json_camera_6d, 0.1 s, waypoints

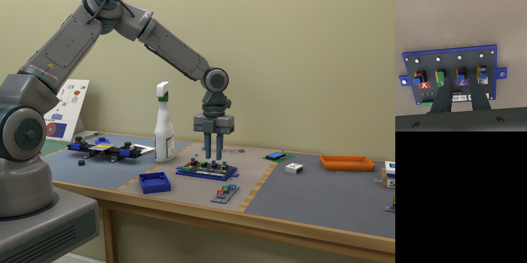R 47 70 1121, 0 97 23, 92 9 -39, 23. Base. Camera 382, -1 -97 -23
{"arm": {"position": [0.047, 0.070, 1.121], "rotation": [0.396, -0.213, 0.893, 0.918, 0.091, -0.386], "gripper": 0.023}, "base": [0.000, 0.000, 0.000]}

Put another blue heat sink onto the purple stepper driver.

{"arm": {"position": [0.046, 0.067, 1.120], "rotation": [0.395, -0.216, 0.893, 0.919, 0.090, -0.385], "gripper": 0.023}, "base": [0.001, 0.000, 0.001]}
